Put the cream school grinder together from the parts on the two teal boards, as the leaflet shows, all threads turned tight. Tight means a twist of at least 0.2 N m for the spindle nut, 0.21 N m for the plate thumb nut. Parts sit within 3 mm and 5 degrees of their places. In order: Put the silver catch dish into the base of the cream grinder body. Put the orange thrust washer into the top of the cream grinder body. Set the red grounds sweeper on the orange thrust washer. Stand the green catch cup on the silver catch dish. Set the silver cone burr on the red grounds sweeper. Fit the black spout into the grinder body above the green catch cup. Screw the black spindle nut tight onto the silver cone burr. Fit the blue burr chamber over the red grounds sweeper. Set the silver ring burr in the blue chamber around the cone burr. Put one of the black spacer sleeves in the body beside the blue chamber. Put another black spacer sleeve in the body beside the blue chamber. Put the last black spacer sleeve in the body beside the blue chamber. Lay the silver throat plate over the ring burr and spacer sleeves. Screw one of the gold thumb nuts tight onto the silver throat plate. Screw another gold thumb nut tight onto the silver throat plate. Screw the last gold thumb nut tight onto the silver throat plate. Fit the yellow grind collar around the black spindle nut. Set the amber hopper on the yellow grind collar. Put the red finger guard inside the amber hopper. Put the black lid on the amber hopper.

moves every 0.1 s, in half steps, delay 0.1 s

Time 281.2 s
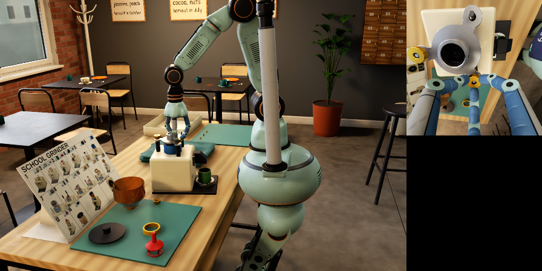C519 R474622607500600499565499424020t500482645i516509646m486509645e539501611

R500504500500620500500
R500502500500618500500
R500502500500618500500
R500502500500618500500
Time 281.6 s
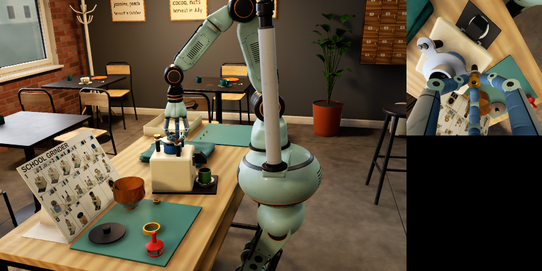C519 R474622607499600500480500402021t500481646i517509646m485509645e539501611

R500502500500618498500
R500504500500620498500
R500504500500618500500i494497497m502497499
R502502500500620500500
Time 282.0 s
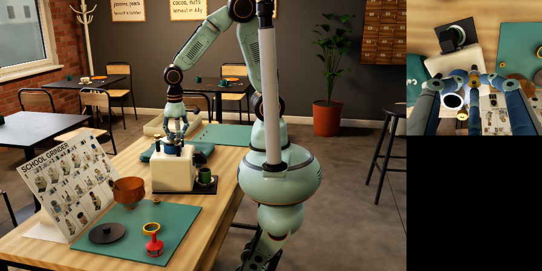C519 R474622607501600500412501453021t500481646i517509646m485509645e538501611

R502502500500620500500
R500502500500620500500
R500502500500618500500
R500504500500620500500
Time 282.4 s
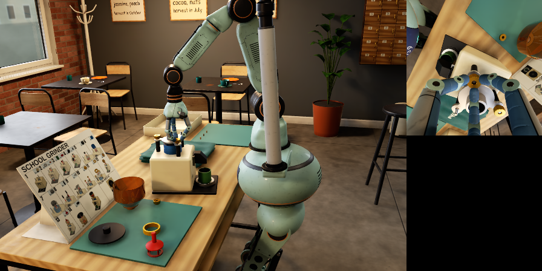C519 R474622607501600500404501528020t500481646i516509645m485509645e538501611

R500504500500618500500
R500502500500618500500
R500502500500620500500
R500504498500618500500
